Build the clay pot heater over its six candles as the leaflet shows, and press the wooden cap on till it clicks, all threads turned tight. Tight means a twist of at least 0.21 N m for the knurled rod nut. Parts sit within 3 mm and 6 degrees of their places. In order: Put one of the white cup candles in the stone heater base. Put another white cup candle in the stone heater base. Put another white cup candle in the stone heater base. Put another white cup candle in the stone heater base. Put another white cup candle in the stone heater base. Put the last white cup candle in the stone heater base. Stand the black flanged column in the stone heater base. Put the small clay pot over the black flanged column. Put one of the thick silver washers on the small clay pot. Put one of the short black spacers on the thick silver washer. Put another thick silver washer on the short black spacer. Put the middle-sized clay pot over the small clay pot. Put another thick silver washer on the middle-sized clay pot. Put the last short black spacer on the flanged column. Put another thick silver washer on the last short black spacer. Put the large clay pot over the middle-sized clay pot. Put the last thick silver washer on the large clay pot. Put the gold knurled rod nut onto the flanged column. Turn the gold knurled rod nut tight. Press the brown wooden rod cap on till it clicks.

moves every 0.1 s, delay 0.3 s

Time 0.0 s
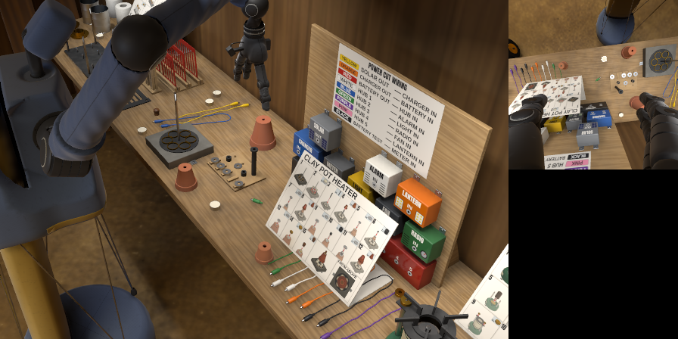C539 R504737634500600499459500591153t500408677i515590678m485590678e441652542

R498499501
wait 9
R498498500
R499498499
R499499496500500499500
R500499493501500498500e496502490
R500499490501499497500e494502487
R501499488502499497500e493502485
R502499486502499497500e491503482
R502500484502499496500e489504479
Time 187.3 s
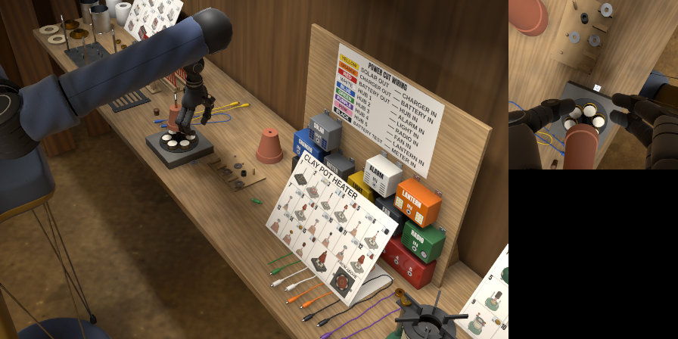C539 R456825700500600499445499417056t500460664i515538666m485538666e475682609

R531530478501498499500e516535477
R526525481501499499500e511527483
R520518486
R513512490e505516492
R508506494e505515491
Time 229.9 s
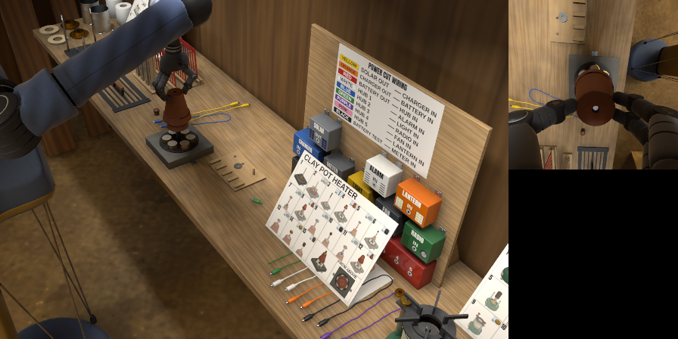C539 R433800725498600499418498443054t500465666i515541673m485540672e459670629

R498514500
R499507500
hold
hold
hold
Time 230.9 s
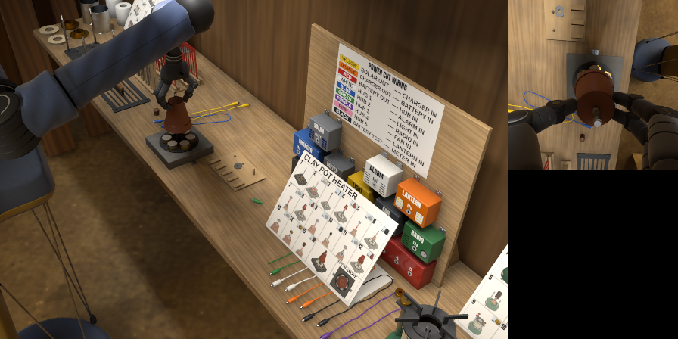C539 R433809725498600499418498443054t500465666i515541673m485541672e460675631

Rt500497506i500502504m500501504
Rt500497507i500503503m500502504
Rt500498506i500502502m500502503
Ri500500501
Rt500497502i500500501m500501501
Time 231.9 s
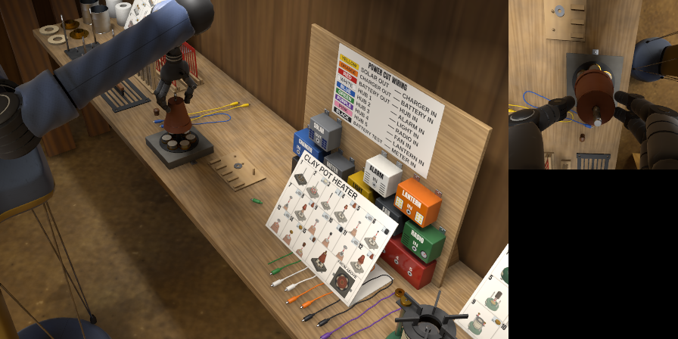C539 R433809725498600499418498443069t500455676i515546678m485546678e460675631

R499477498500499500500i500501500e496484497
R506480491500493499500t500499500e501486490
R514490483500488499500e507491484
R520499479500484500500e509494483
R521505480499482500500
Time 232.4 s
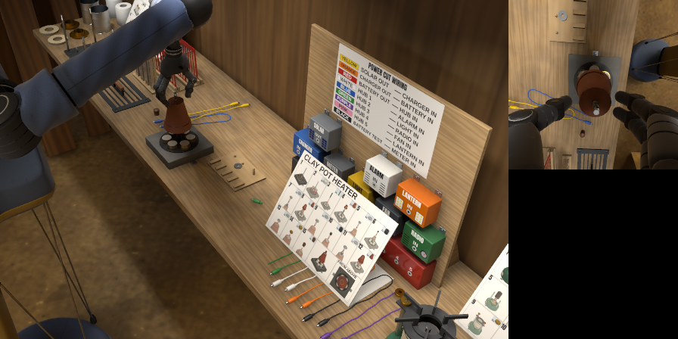C539 R434801724499600499420499440073t500452676i515547678m485547678e459668628

R522511483500481500500
R520514485500480500500
R521516486500481500500
R521517487500481499500
R521519487500481499500
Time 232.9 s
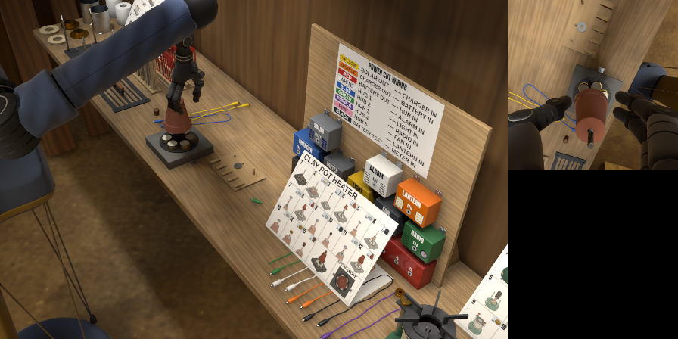C539 R446805713499600499445499417073t500451676i515547678m485547678e464666620

R521521488500481500500
R523523489500481500500e512520492
R523524489500481500500e515526490
R523525489500481499500e517531488
R523525490501481499500e515530490
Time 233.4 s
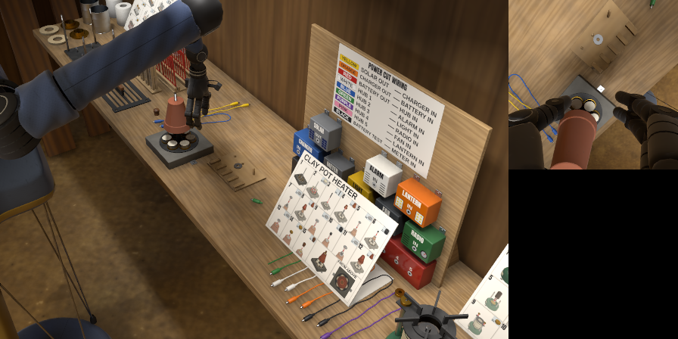C539 R458816707499600499478499403073t500451676i515547678m485547678e468671616

R524525491501481499500e515532488
R524526491500481500500e513532490
R524527490500482500500e513535489
R526528490500481499500e510531492
R527529491501482499500e508528493
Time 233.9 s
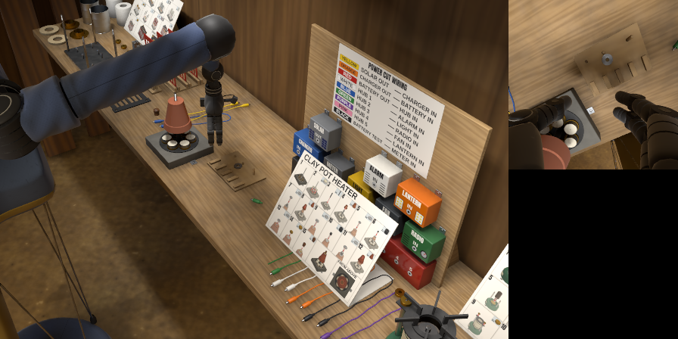C539 R472831701500600499514499401073t500451676i515547678m485547678e476686609

R525527492501483499500e507530494
R522524492500486500500e506527494
R518519494500489500500e503519498
R513514496501492499500e502515499
R507508498501495499500e502514498
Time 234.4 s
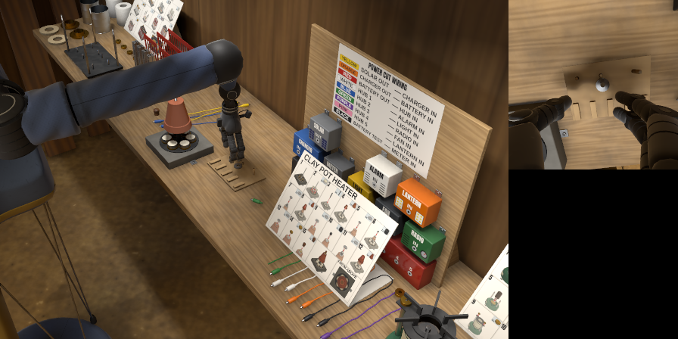C539 R486846696499600499544500410073t500451676i515547678m485547678e480700605

R503503499e501512500
hold
hold
hold
R498500500t500504495i500496495m500496494
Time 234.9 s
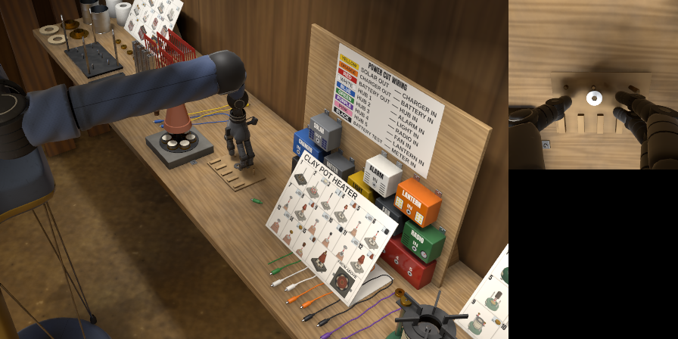C539 R491851695500600500552500414073t500451676i515547678m485547678e481705604

R498501500t500509489i500488483m500488482
R498502500t500512484i500488483m500488483
R498502500t500511487i500490488m500490489
R498502500t500508493i500490496m500491497
R498502500t500504497i500497499m500495499
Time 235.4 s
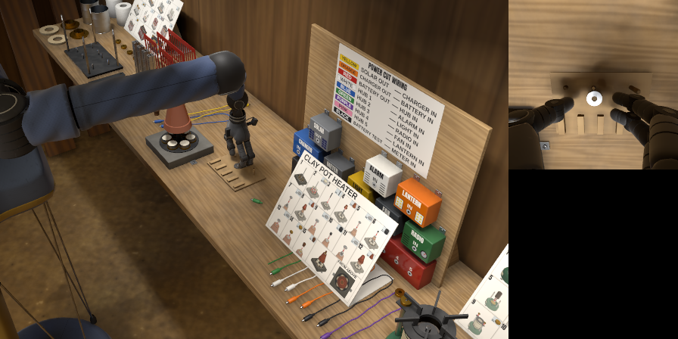C539 R491852695500600500552500414052t500460666i515535664m485535663e481706604

R498502500t500503499i500495500m500495500
R499502500t500504500i500497500
R499502501t500495503i500497499m500498499
R499502501t500503498i500493498m500494498
R498502500t500502499i500499500m500498500
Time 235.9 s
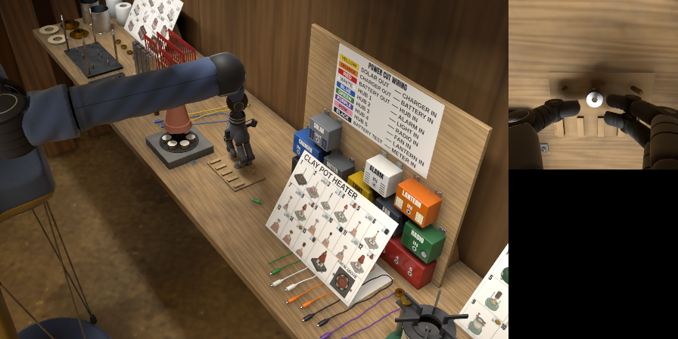C539 R490854695500600500552500414035t500470658i515527660m485527660e481707604

R498502500t500508497i500497499m500497499
R499507500t500502501i500502501m500502501
R499511500i500502501m500502501
R499511500
R499507500
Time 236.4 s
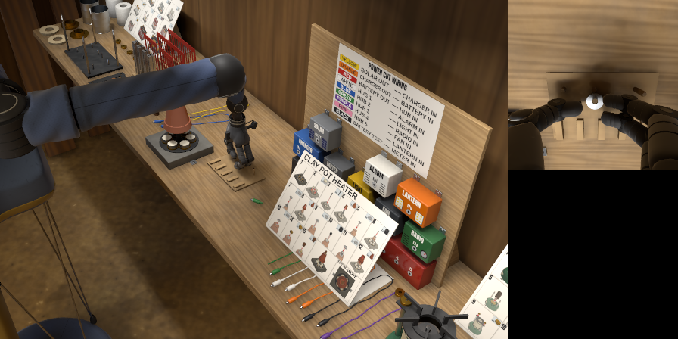C539 R490856695500600500552500414027t500474658i515523659m485523659e481709605

R498503500
R498500500
hold
hold
Rt500506500i500495500m500495500
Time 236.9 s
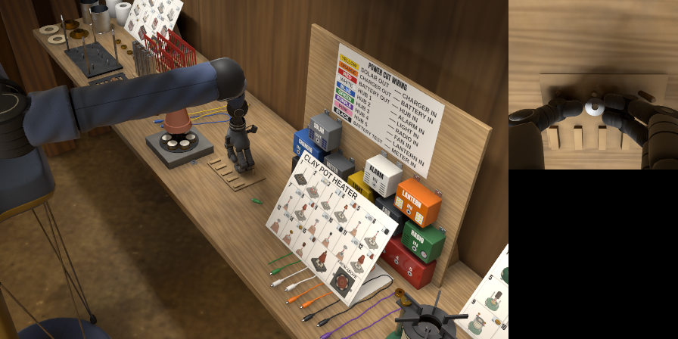C539 R490860695500600500552500414030t500473659i515525660m485525660e481711605

hold
Ri500495500m500495500
Rt500503500i500495500m500495500
Rt500499499i500499499m500499499
Rt500501498i500498498m500498498
R499499500
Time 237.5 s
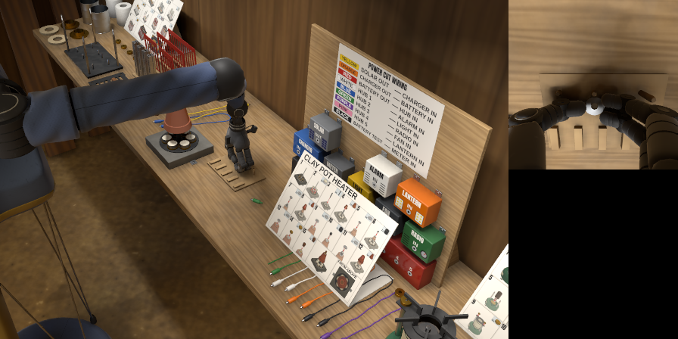C539 R490860695500600500551500414021t500478659i515521661m485521661e481711605

R499495500t500503499i500497499m500498499
R499491500
R498487500m500498500
R495483502500502500500
R489479505500506500500
R483473508500510500500
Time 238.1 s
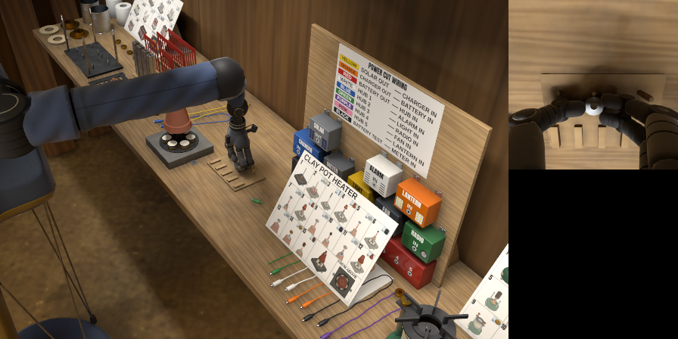C539 R491858695500600500551500414021t500477658i515520660m485520659e481710605

R478468510499514500500
R475465511499517500500
R474464512500518500500
R475465511500518500500
R475467510499517500500e495488508
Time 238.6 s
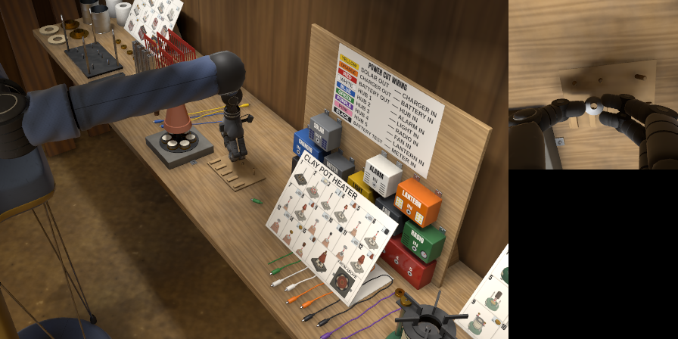C539 R483845699500600500536500407021t500477659i515520660m485520660e481703604

R475467511499517501500e495489508
R475467512500518501500e495490508
R475469510500518500500
R475469511500518500500
R476470511499518501500
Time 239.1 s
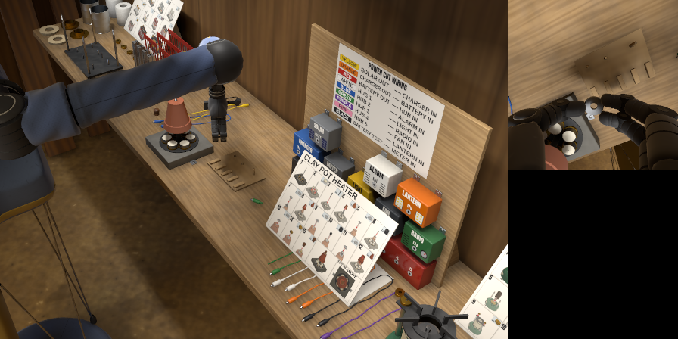C539 R470827704500600500503500400021t500477659i515520660m485520660e479696606

R476472511499518501500e490481514
R476473512500517500500e488475515
R476472512500517500500e490483513
R475474512500518500500e489484514
R476476512500518500500e486479516
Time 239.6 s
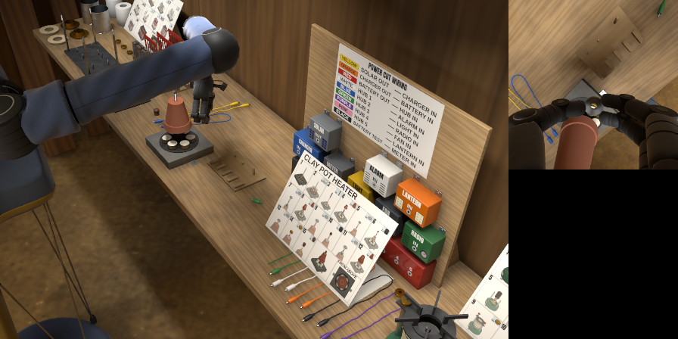C539 R458812710500600500469500405021t500477659i515520660m485520660e475686611

R476477512500518500500e487483515
R475479513500518501500e488489515
R475483514500517501500e485485517
R475486514500516500500e484486519
R477490513500514500500e488495517
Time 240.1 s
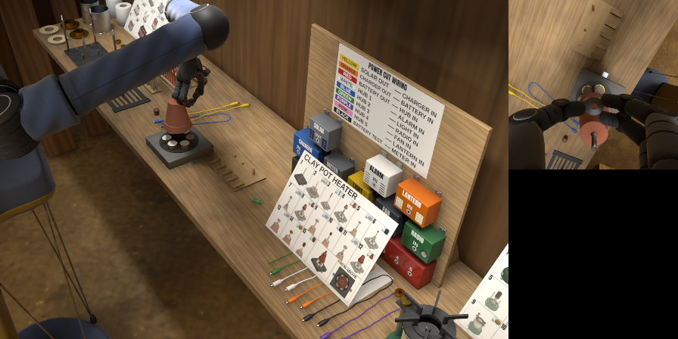C539 R445799717501600500439501421021t500477659i515520660m485520660e469677618

R480494511500512500500
R485498509500509500500
R489500506500506500500
R493500504
R496499501500501500500
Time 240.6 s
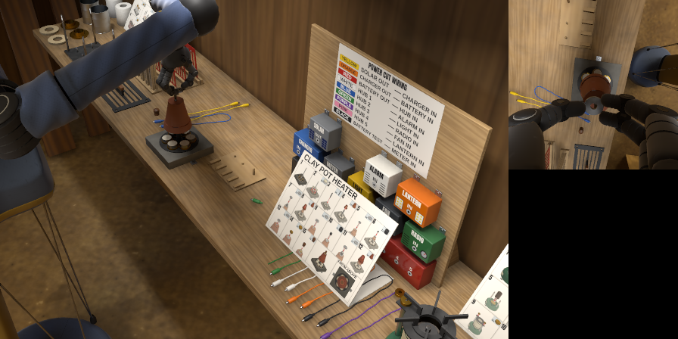C539 R434794723500600500420500440021t500477659i515520660m485520660e463673625

hold
hold
hold
R498502500
R498504500
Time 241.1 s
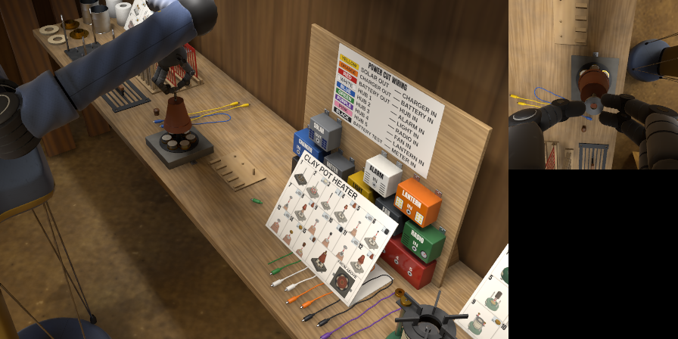C539 R432794725500600500418500443021t500477659i515520660m485520660e462673627

R498505500
R498505500
R498507500
R498507500
hold
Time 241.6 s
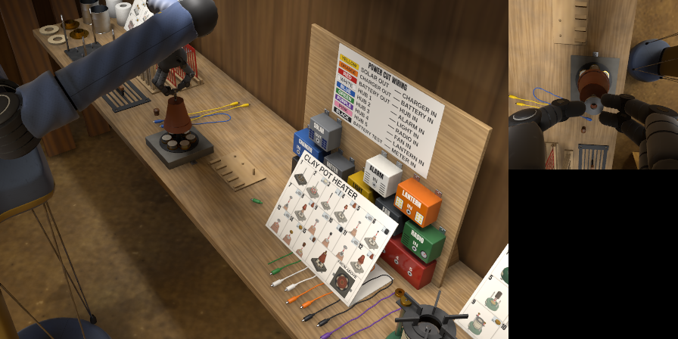C539 R432796725500600500418500443021t500477659i515520660m485520660e463675627

R499500500
hold
hold
R498502501
R498507501
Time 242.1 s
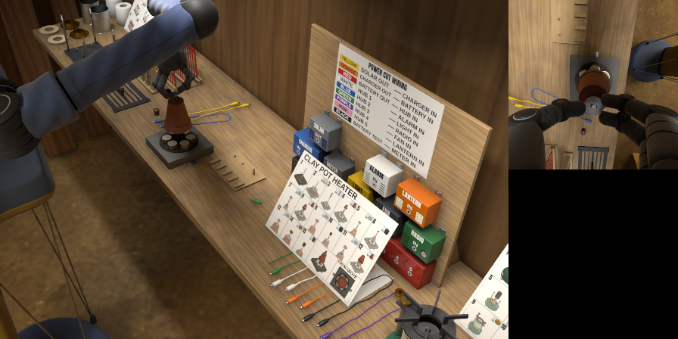C539 R432799724500600500418500443021t500477659i515520660m485520660e463677627

R498512500
R498514500
R498511500
R499507500
hold
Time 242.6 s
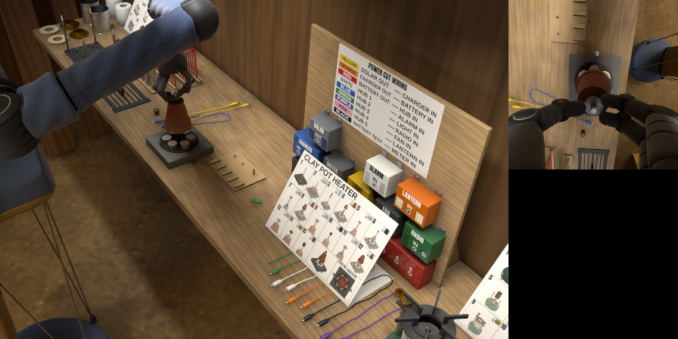C539 R432804725500600500418500443021t500477659i515520660m485520660e463680628

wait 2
R498499500
Rt500502499i500498499
Rt500501500i500499500m500499500
Rt500499500i500501500m500501500
Rt500498500i500502500m500503500
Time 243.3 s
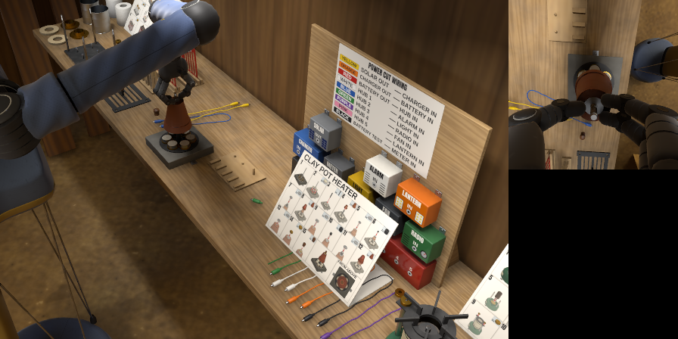C539 R432806725500600500418500443021t500477659i515520660m485520660e464681628

Rt500496500i500504500m500504500
Ri500505500m500505500
Rm500503500
Ri500502500
hold
R498496500
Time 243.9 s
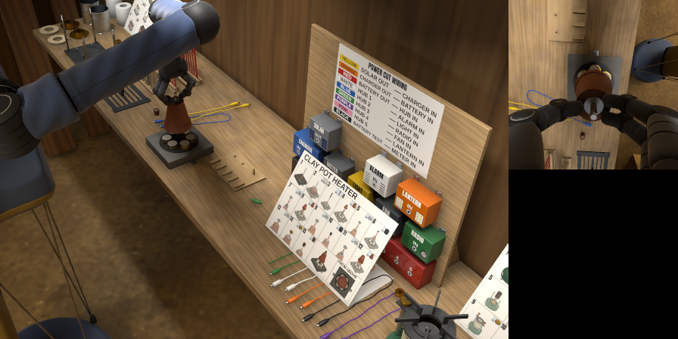C539 R432806724500600500418500443029t500474659i515525660m485525660e464681628

R498492500
R498486501
R498483501
R498482500
R499484500e498491498
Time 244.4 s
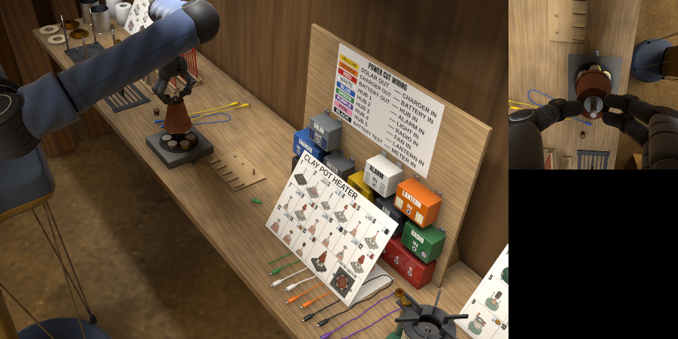C539 R432803725500600500418500443030t500473659i515526660m485525660e464680628

R499490500e498494500
hold
hold
hold
hold
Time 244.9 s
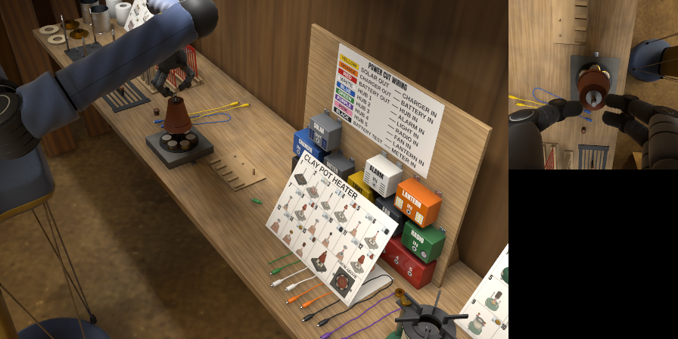C539 R432797724500600500418500443030t500473659i515526660m485525660e463675627

Rt500493507i500508507m500508507
R498498500t500475517i500527517m500528517
Rt500450519i500550518m500550518
Rt500446510i500554509m500554509
Ri500537501m500537501
Rt500481497
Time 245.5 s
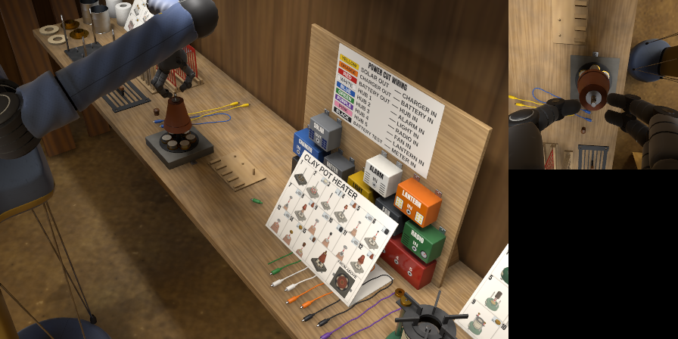C539 R432797724500600500418500443064t500457672i515543673m485543673e463675627

Ri500506499m500506499
hold
R499499499t500504500i500496500m500496500
R503498494500502500500t500512500i500488500m500488500
R509496488500503500500t500512500i500488500m500488500
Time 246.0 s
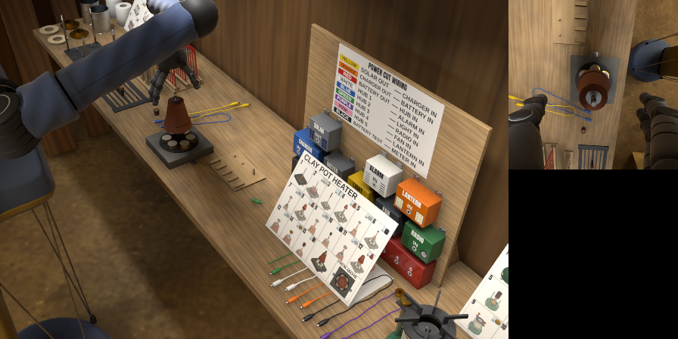C539 R432797724500600500418500443153t500408677i515591678m485591678e463675627

R516494479500505500500t500510499i500489499m500489499
R522493471500507500500t500508500i500489500m500489500
R527491465500509500500t500506500i500489500m500489500e519497464
R530491461500511500500t500506500i500488500m500488500e515486461
R532491459500512500500t500506500i500488500m500489500e511479460
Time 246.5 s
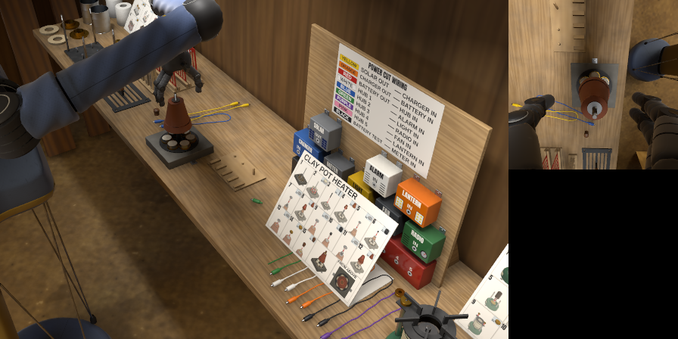C539 R439795716500600500414500449128t500423677i515573678m485573678e469675617

R532490460499513500500t500507500i500488500m500489500e512486459
R532490460499514500500t500508500i500488500m500488500e515496457
R532492460499515500500t500509500i500488500m500488500e515501456
R532492459500515500500t500509500i500488500m500488500e513501456
R532492459500516500500t500509500i500488500m500488500e512502454
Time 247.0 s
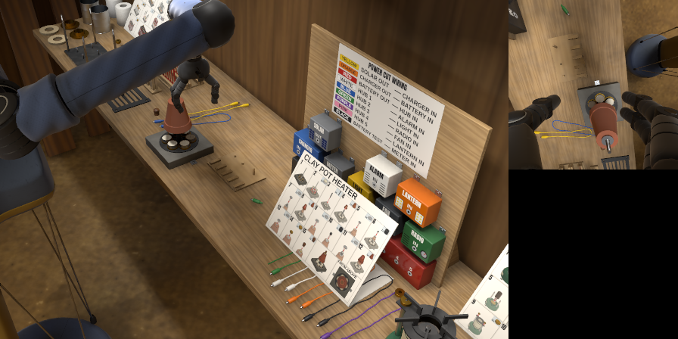C539 R457790694500600501404500471100t500434677i515555678m485556678e476667594

R532491459499517500500t500509500i500488500m500488500e510502457
R532492459499517500500t500509500i500488500m500488500e508503458
R532491460499517500500t500511500i500490500m500489500e506502459
R532491459499517500500t500511500i500495500m500495500e505503458
R532491459500518500500t500512500i500496500m500496500e500494460
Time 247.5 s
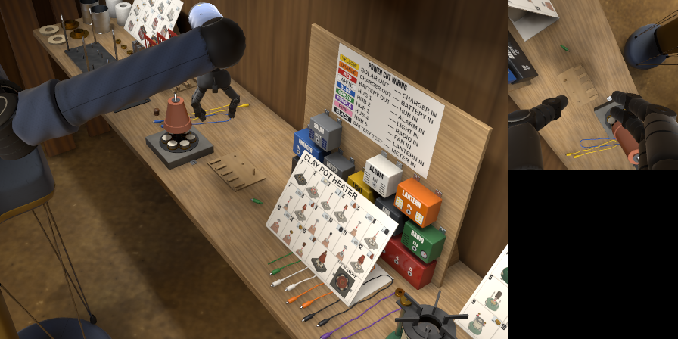C539 R475787672500600501400500501068t500447677i515537678m485538678e482667568

R531492459500518499500t500512500i500498500e496488463
R531491459499517499500t500502499i500497499m500497499e497493464
R531491459499517500500t500504499i500496499m500495499e499502463
R532491458499518500500i500499500m500499500e500507463
R532492458499518500500t500506499i500499500m500499500e499507464
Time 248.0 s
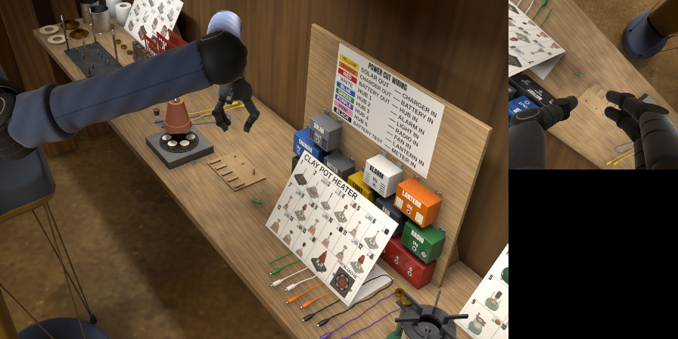C539 R493783649500600501406500533045t500463677i515531678m485531678e482664546

R532491458500517499500t500506499i500498500m500498500e497505465
R531491459500517499500t500499500i500501500m500501500e496505467
R530491459499516499500t500500501i500502500m500502500e497508470
R529492458499515500500e496507472
R530493458499515500500e496507474
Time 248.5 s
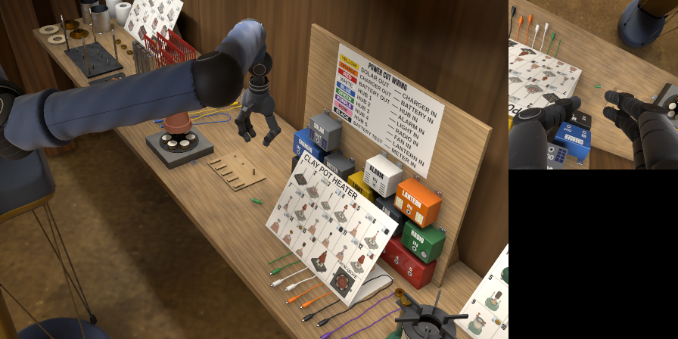C539 R512779626500600501421499562037t500468676i515528678m485528678e481666525

R530494458499514499500e496508475
R529495460499513499500e496507478
R527495462499512499500e496507481
R522496468500509499500e497506485
R517497475500506499500
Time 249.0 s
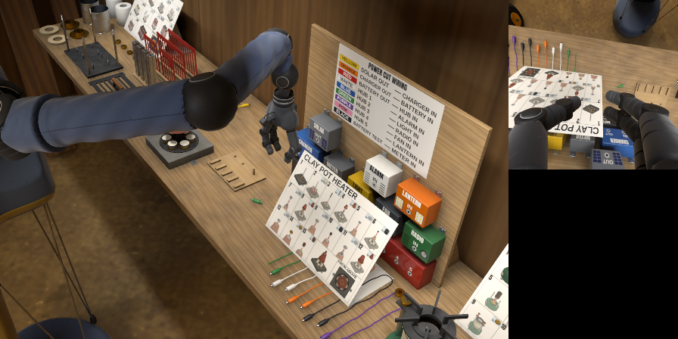C539 R529776603500600501441499581040t500468677i515530678m485530678e478670510

R511497483499504500500
R506498490499503500500
R502498496
hold
hold
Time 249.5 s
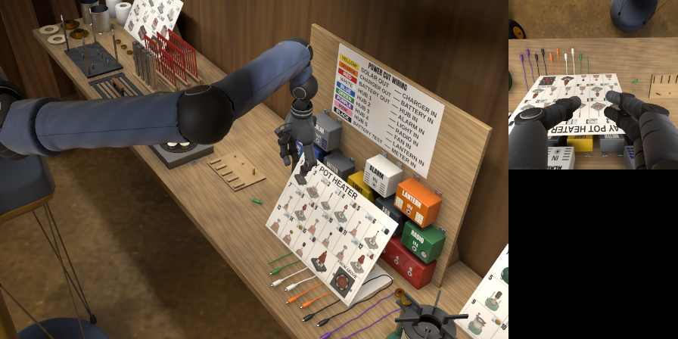C539 R538776591499600500450499587040t500468677i515530678m485530678e476671504

hold
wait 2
B500498500
B501494500
B503490500
B504485500
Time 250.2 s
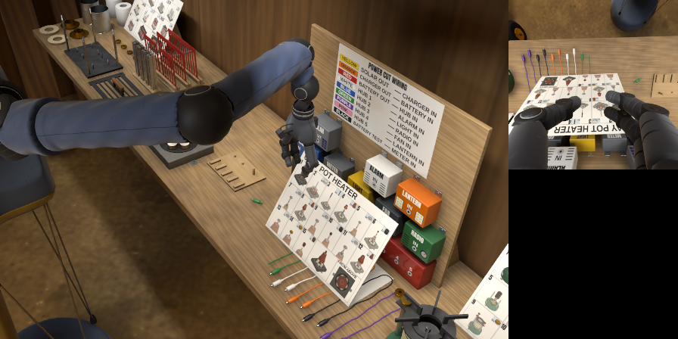C539 R538776591500600500451500587040t500468677i515530678m485530678e476671503

B504481500
B505477500
B506474500
B507471500
B508467500
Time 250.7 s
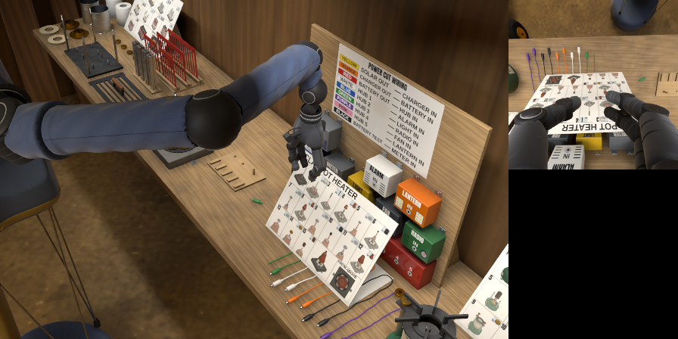C539 R545776584500600500451500587040t500468677i515530678m485530678e483672497

B509464500
B510462500
B510460500
B510457500
B510456500
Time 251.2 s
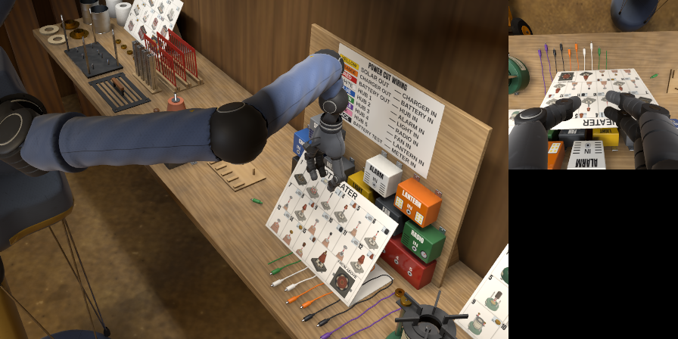C539 R559776572500600500451500587040t500468677i515530678m485530678e497672485

B511455500
B511454500
B511454500
B511455500
B511455500
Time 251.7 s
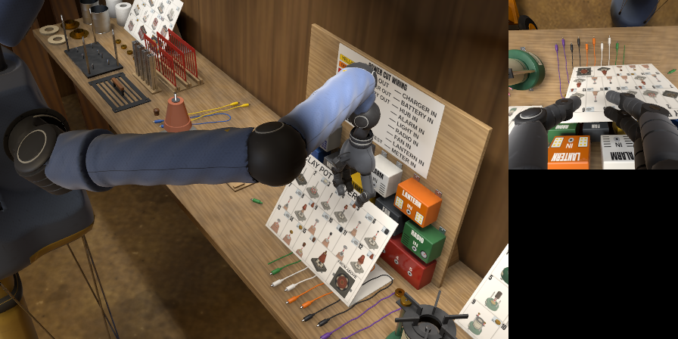C539 R577775556500600500451500587040t500468677i515530678m485530678e516671469

B510457500
B510458500
B510460500
B509462500
B508465499
